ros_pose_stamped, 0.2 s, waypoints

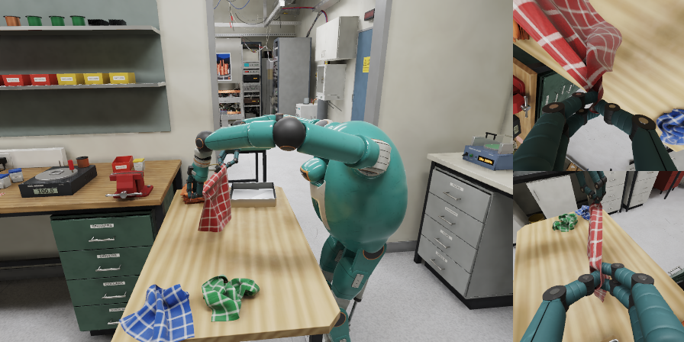R 512 -167 261, 32 70 -64, 91 -41 0, 0, tips 0 -1 141, 12 6 145, -12 3 143. L 633 92 237, 29 -25 -93, -37 86 -34, 0, tips 0 3 141, 12 -7 145, -12 -4 144. Base. Camera 495 1114 668, -9 -94 -32, -99 10 -2
right_pose: {position: {x: 0.5119, y: -0.1666, z: 0.2612}, orientation: {x: -0.761, y: -0.490, z: -0.357, w: 0.230}}
right_gripper: {position: 0.0000}
right_thumb: {thumb_x: 0.0000, thumb_y: -0.0012, thumb_z: 0.1405}
right_index: {index_x: 0.0115, index_y: 0.0063, index_z: 0.1449}
right_middle: {middle_x: -0.0115, middle_y: 0.0033, middle_z: 0.1434}
left_pose: {position: {x: 0.6329, y: 0.0917, z: 0.2370}, orientation: {x: -0.211, y: 0.958, z: -0.154, w: 0.115}}
left_gripper: {position: 0.0000}
left_thumb: {thumb_x: 0.0000, thumb_y: 0.0030, thumb_z: 0.1411}
left_index: {index_x: 0.0115, index_y: -0.0071, index_z: 0.1447}
left_middle: {middle_x: -0.0115, middle_y: -0.0037, middle_z: 0.1444}
base: {forward: 0.0000, left: 0.0000, turn_left: 0.000}

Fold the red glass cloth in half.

right_pose: {position: {x: 0.4880, y: -0.1541, z: 0.2362}, orientation: {x: -0.764, y: -0.488, z: -0.357, w: 0.227}}
right_thumb: {thumb_x: 0.0000, thumb_y: 0.0177, thumb_z: 0.1284}
right_index: {index_x: 0.0115, index_y: -0.0134, index_z: 0.1339}
right_middle: {middle_x: -0.0115, middle_y: -0.0138, middle_z: 0.1341}
left_pose: {position: {x: 0.6091, y: 0.1042, z: 0.2120}, orientation: {x: -0.213, y: 0.959, z: -0.152, w: 0.114}}
left_thumb: {thumb_x: 0.0000, thumb_y: -0.0172, thumb_z: 0.1282}
left_index: {index_x: 0.0115, index_y: 0.0141, index_z: 0.1337}
left_middle: {middle_x: -0.0115, middle_y: 0.0140, middle_z: 0.1342}
base: {forward: -0.0001, left: 0.0005, turn_left: 0.000}
